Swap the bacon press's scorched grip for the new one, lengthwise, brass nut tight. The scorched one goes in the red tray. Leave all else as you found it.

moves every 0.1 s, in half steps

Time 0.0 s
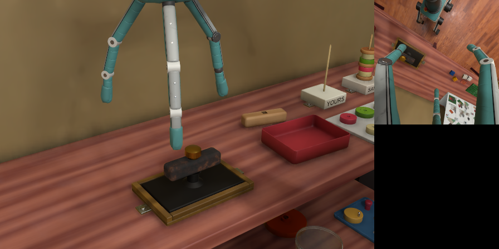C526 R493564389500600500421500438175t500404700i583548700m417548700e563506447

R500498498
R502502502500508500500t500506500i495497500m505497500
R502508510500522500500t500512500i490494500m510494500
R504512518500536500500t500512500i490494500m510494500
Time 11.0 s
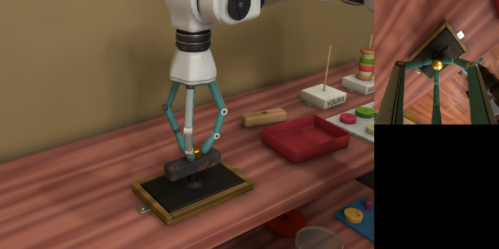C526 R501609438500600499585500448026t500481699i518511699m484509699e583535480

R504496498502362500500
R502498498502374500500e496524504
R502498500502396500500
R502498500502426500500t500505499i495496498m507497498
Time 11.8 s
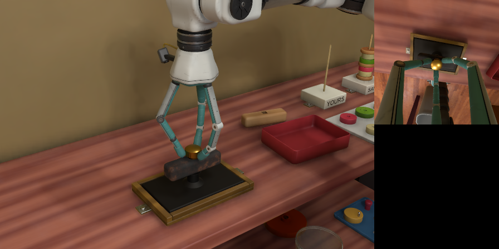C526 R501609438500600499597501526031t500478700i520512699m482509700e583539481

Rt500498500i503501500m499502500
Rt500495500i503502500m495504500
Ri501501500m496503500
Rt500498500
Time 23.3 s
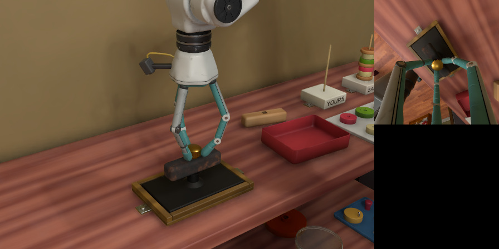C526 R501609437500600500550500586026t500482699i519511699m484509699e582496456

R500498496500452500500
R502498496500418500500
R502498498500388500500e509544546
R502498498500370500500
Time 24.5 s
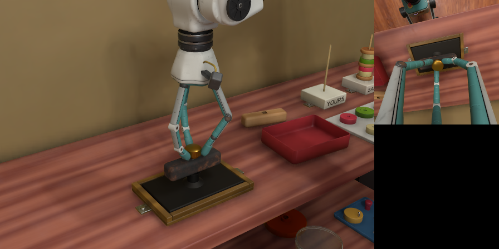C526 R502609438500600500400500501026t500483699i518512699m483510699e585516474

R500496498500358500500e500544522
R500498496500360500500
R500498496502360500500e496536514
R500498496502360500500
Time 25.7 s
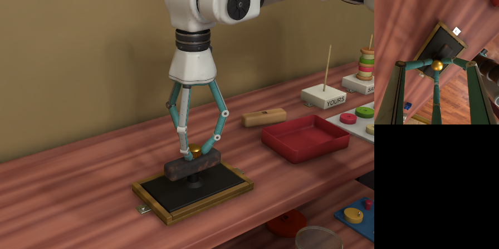C526 R501609438500600500575500433026t500482699i518510699m483509699e583534480

R502496496500362500500e500522506
R502498498500382500500
R502496498500406500500t500508498i492495497m511495496
R500496498500440500500t500503499i497498499m504498499
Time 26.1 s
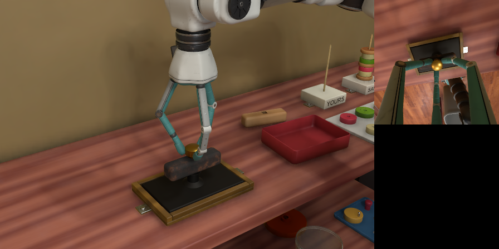C526 R501609438500600499600500492026t500481699i518510699m483509699e583538481

Rt500499500i500501500m499500500
R500498498i501500500m499501500
Rt500499500i502500500m499502500
Rt500498500i503501500m499502500
Rt500495500i504502500m496503500
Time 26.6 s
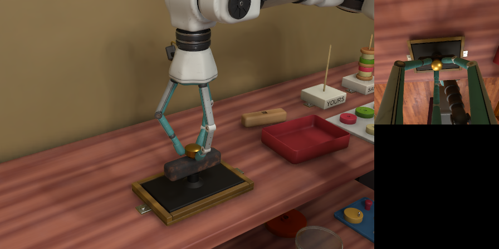C526 R501609438500600499600500501031t500479699i520511699m481511700e583539481

Rt500495500
Ri501501500
R500498496502512500500m499501500
R500498496502534500500
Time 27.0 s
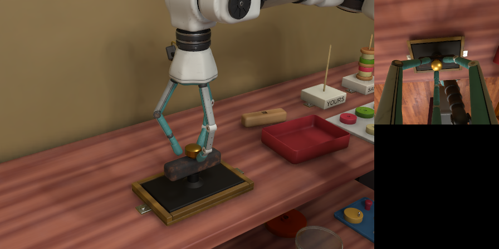C526 R501609438500600499600500499040t500474699i523513699m477513700e582538481

R500498496500564500500e502488498
R500498496500598500500
R500498498500622500500e504476496
R500498498500634500500
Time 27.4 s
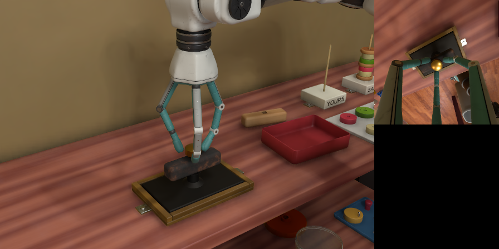C526 R501609438500600500589500454040t500474699i523513699m477513700e583536480

R500498498500640500500e504472494
R500498498500640500500
R500496496500642500500
R500498496500642500500e504470492
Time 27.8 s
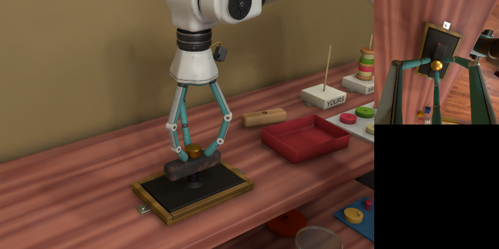C526 R501609438500600500528500404040t500474699i523513699m477513700e583531479

R500498498500642500500
R500498496500640500500e502464488
R500498496500640500500
R500498496500640500500e502464486
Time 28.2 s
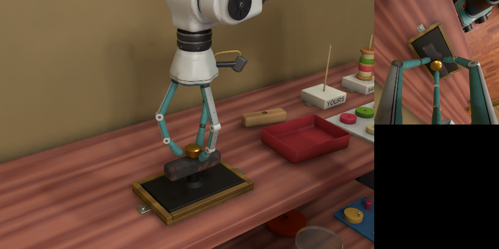C526 R501609438500600500450500413040t500474699i523513699m477513700e584525477

R500498498500642500500
R500498498500642500500e502464484
R500498498500642500500
R500498496500642500500e500464482
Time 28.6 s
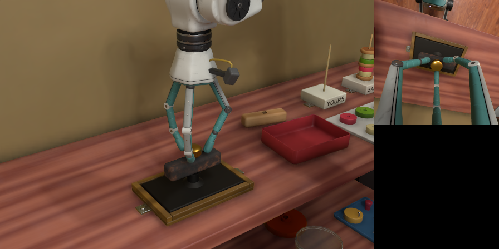C526 R501609438500600500403500476040t500474699i523513699m477513700e584519475

R500498496500642500500e500462480
R500496496500640500500e500458476
R500498498500640500500
R500498498500640500500e501456472
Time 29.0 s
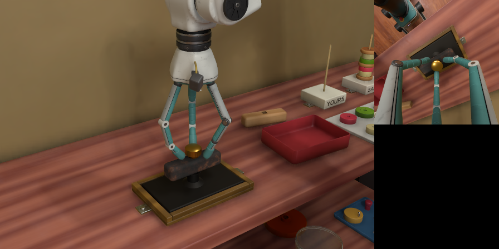C526 R501609438500600500416500554040t500474699i523513699m477513700e584512471

R500498498500642500500
R500498498500642500500e499452464
R500498496500642500500
R500498496500640500500
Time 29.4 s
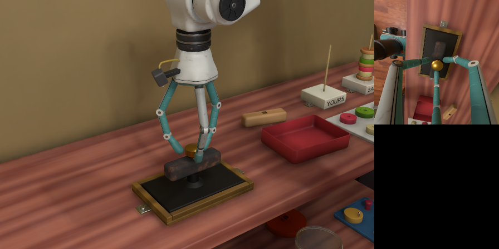C526 R502609438501600500481500598040t500474699i523513699m477513700e583504465

R500498498500628500500t500505500i496498500m505497500e495456458
R500498498502608500500
R500498498502576500500t500505500m505497500
R500498496502542500500t500505500i496498500m505497500
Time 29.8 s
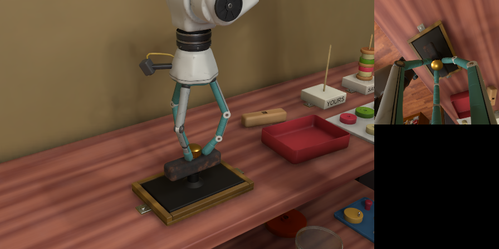C526 R502609438500600500545500590031t500479699i520511699m482510700e582497458

R500498498500518500500t500505500m505497500
Rt500501500i499500500m502499499
Rt500504498i494497498m506496497
Rt500509497i488494496m511493495
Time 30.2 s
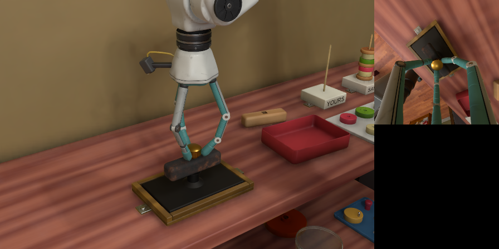C526 R502609438500600500552500586027t500480699i519510699m484509699e582497457

R500498498500496500500t500511496i486493495m513492495
R500498498500478500500
R500498496500452500500
R502498498500418500500i488493496e505532534
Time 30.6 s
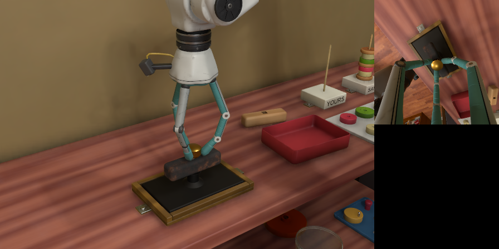C526 R502609438500600500537500593026t500481699i518511699m484509699e583498459

R502496498500388500500
R502496498500370500500e507548546
R502498498500362500500
R502498498500360500500e505548540
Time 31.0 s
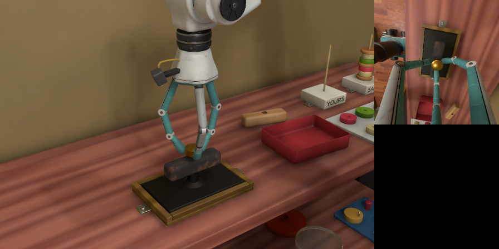C526 R502609438500600500466500594026t500481699i519511699m484509699e584505466

R500498498500360500500
R500496498500360500500
R500496498500360500500e503548532
R500496498500360500500
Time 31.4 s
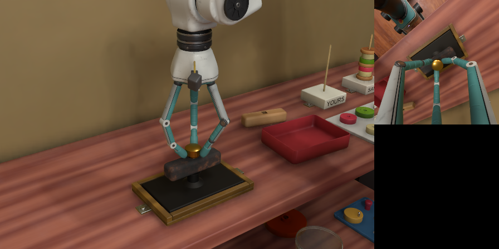C526 R502609438500600500409500541026t500482698i518511699m484509699e584513472

R500496496500358500500e502542524
R500498496500358500500
R500496498500358500500t500508498i488491496e500540520
R500496496500360500500
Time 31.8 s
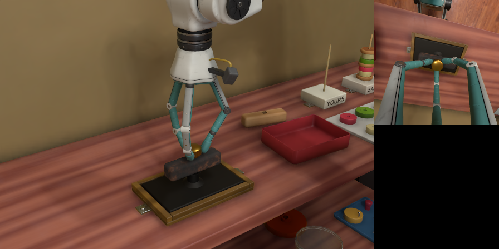C526 R502609438500600500408500462026t500482698i518511699m484509699e584520476

R500496496500360500500
R500498496500360500500m514493496e498536514
R500496496500358500500
R500498496502358500500
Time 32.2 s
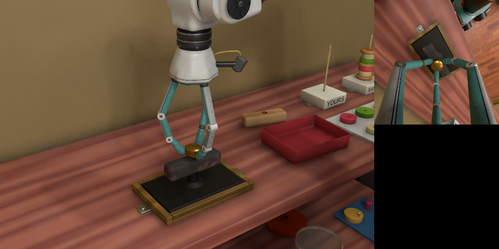C526 R501609438500600500464499407026t500481699i517511699m483509700e584526478

R500496496502358500500i490491496m516494495e498532510
R500498496502360500500
R502498496500360500500
R502498496500360500500e498530508
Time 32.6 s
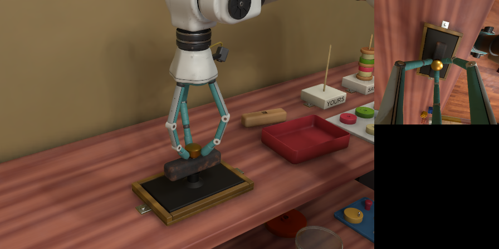C526 R501609438499600500542500409026t500481699i518510699m484509700e583532480

R502496498500358500500
R502496496502358500500
R502498498502362500500e494528504
R502498498502382500500
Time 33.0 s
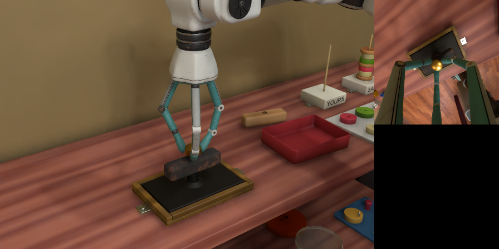C526 R501609438500600499591500459026t500481699i518510699m484509700e583537481

R502498498502406500500t500507498i492495497m511495496
R502498498500442500500t500502499i497498499m504498499
R500498498500470500500t500499500i501500500m499500500
Rt500499500i501501500m499501500
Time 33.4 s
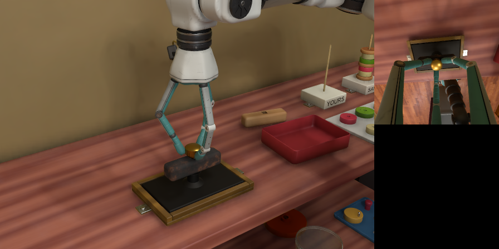C526 R501609438500600499600500500029t500479699i519510699m482509700e583539481

Rt500499500i502501500m499502500
Rt500498500i502501500m499502500
Rt500496500i504502500m495504500
Ri502502500
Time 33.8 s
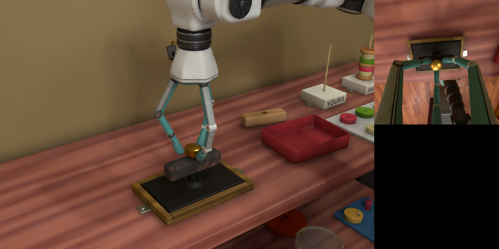C526 R501609438500600499600500500037t500475699i522512699m479512700e583539481

hold
R500498496500512500500t500499500i500501500
R500498498500534500500e502486498
R500498498500566500500
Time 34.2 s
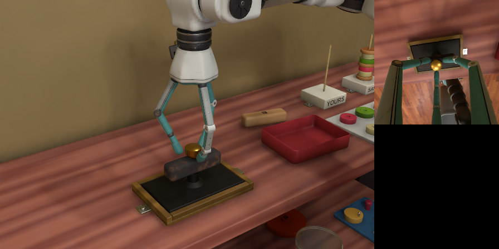C526 R501609438500600500599500490040t500474699i522513699m477514700e583539481

R500496498500598500500
R500498496500622498500
R500498496500634498500e500478494
R500498496500638500500
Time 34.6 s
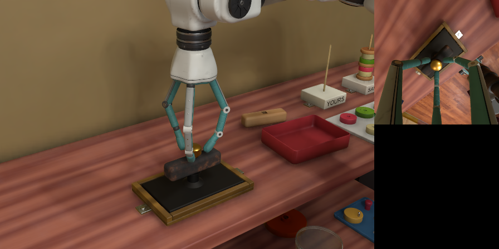C526 R501608438500600500571500429040t500474699i522513699m477514700e583535480

R500498496500640500500e504470494
R500498498500640500500
R500498498500642500500e500468490
R500498498500642500500
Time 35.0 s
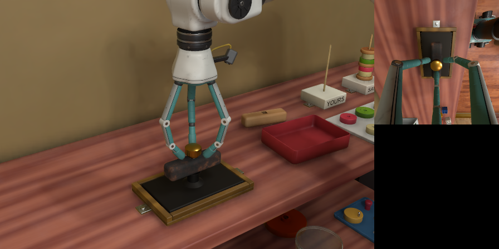C526 R501608438500600500498500400040t500474699i522513699m477514700e584530479

R500498498500642500500e502464488
R500498498500640500500
R500498496500640500500
R500498496500640500500e500468486
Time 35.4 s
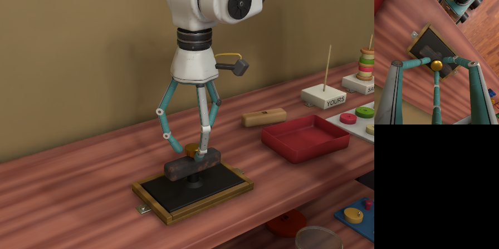C526 R501608438500600500426500432040t500474699i522513699m477514700e584524477

R500498498500642500500
R500496498500642500500e500462482
R500498496500642500500
R500498496500640500500e500458478
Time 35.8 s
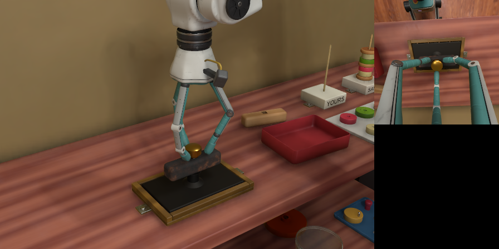C526 R502608438500600500400500507040t500474699i522513699m477514700e584518474

R500498498500640500500
R500498498500640500500e500458476
R500498498500642500500
R500498498500642500500e499456470
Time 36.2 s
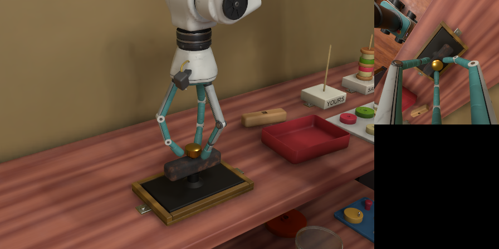C526 R502609438500600500436500577040t500474699i522513699m477514700e584511470

R500498498500642500500
R500498498500640500500e499452462
R500498496500640500500
R500498496500628500500t500504500i497498500m505497499
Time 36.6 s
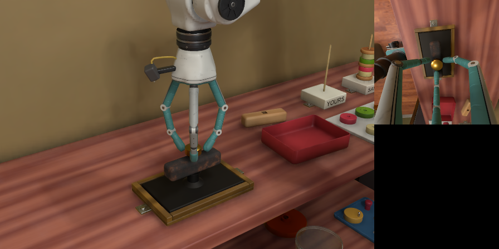C526 R502609438500600500511500599040t500474699i522513699m477513700e583503464

R500498496500608500500m505497499e495464464
R500498498500576500500t500504500i497498500m504497500
R500498498502542500500t500504500i496498500m503498500
R500498498502518500500t500504500m503498500
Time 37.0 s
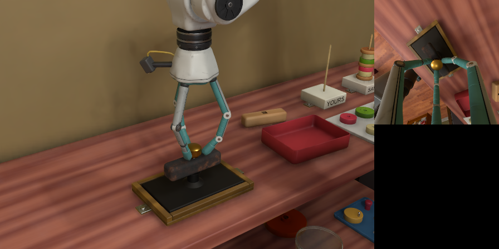C526 R502608438500600499549500587030t500478699i519511699m482510699e583498458

R500498498t500499500i500501500m504498500
Ri501501500m504498500
Rt500504499i496498499m503499499
R498498498500496500500t500508498i491495497m506497497
R498498498500478500500t500507499i493496498m505498498
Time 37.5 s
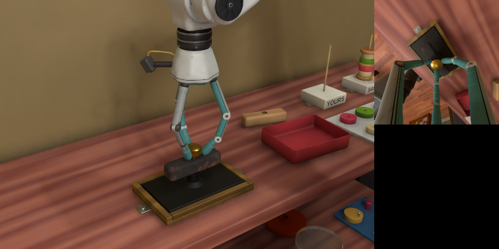C526 R502608438500600500551500586028t500479699i519511699m484509699e583497458

R500498498500452500500i493496498m507496498
R500496498500418500500t500507498i493494498m509495497e505532534
R500496498500388500500i492494498
R498498498500370500500e505548544
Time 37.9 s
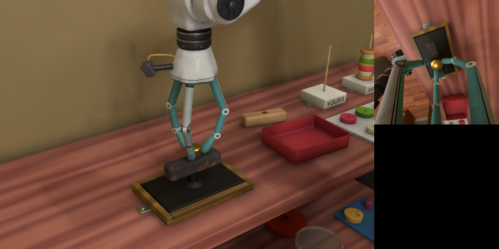C526 R502608438500600500514500599027t500480699i518511699m484509699e583502463

R498498498500362500500t500507498
R500496498500360500500t500508498i490493497m510495497e503550538
R500496498500360500500t500509497i489492496m512494496
R500498498500360500500t500510497i488492496m513493496e503550534
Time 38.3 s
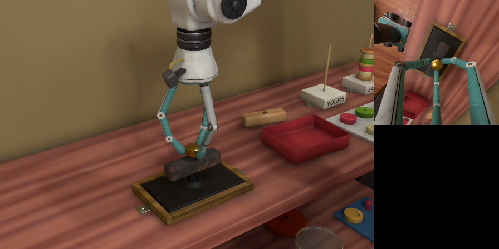C526 R502608438500600500439500579026t500480699i517511699m484509699e584510469

R498498498500360500500
R498496498500360500500i487491495e502544526
R498496496500360500500
R498496496500358500500e500540520
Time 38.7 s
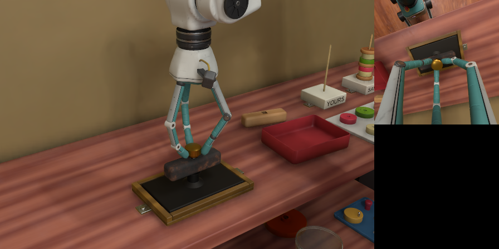C526 R501608438500600500401500511026t500480699i517511699m484509699e584517474

R500498496500358500500
R500498496500358500500
R500498496500360500500e498538516
R500496496500360500500
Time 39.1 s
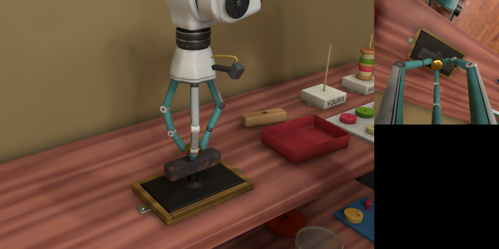C526 R501608438500600500423500436026t500480699i517511699m484509699e584524477

R500496496502360500500i488492496m512494496
R500498496502360500500m513494495e498536512
R500498496500358500500
R502496496500358500500e500528510
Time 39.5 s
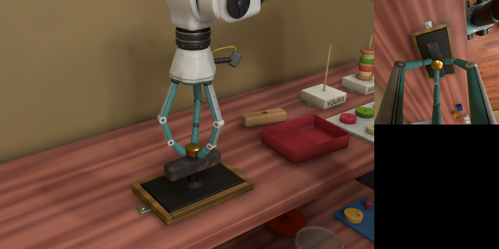C526 R501608438500600500493500400026t500480699i517511699m484509699e583530479

R502496496500358500500
R502496496502360500500
R502498496502360500500e496528506
R502496498500360500500
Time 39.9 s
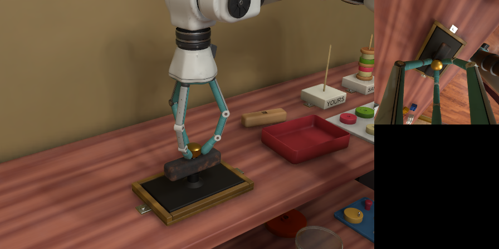C526 R501608438500600500567500426026t500480699i517511699m484509699e583535480

R502496498500362500500e500524506
R502496498500382500500
R502496498500406500500
R502498498500442500500
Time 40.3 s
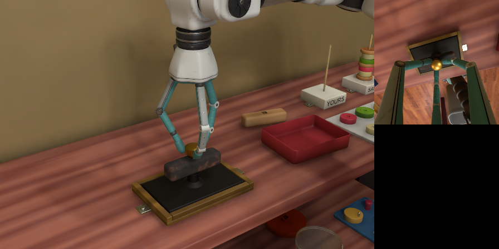C526 R501608438500600500599500487026t500480699i517511699m484509699e582538481

Rt499510497m514495495
hold
hold
hold
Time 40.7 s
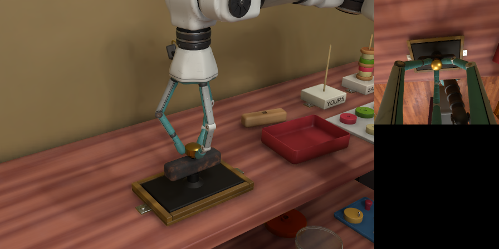C526 R501608438500600499600500500026t500480699i517511699m484509699e582539481

hold
R500494498
R500490498
R500486498
R500482498
R500498498500500500500
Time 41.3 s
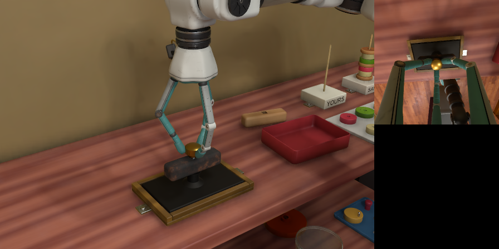C526 R501608438501600499600499500026t500480699i517511699m484509699e582539481

hold
hold
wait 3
R500496498
R500492498502500502500
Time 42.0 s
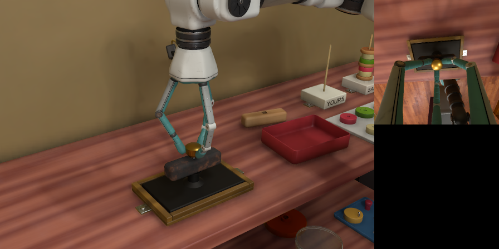C526 R501608438500600499600500500026t500480699i517511699m485510699e582540481

R500486498
R500482498
R500480498t499509498m512494496
R500498498500500500500
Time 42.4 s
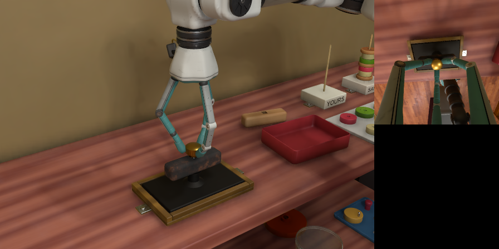C526 R501608438500600500600500500026t500480699i517511700m485510699e583539481

R500500496t499509497m514493495
hold
hold
hold
hold
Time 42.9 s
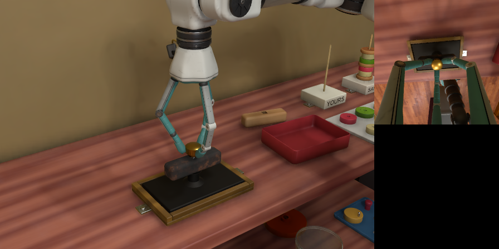C526 R501608438500600500600500500026t500481699i518511700m485510699e582540481

Rt500505499i493496498m506497498
R500496496500502500500t500501500i499500500m500500501
Rt500499500i501501500m499501500
Rt500499500i501501500m499501500
Rt500498499i501501499m498501499
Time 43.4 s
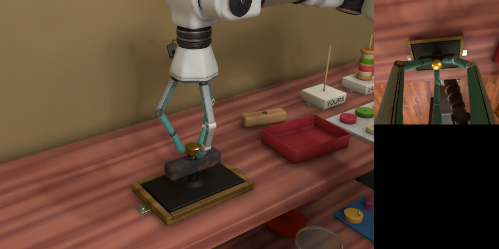C526 R501608438500600500600500499030t500479699i520513700m483511700e582540481

Rt500497500i502501500m498501500
Rt500495500i503501500m494503500
Rm495502500
R500500498500512500500
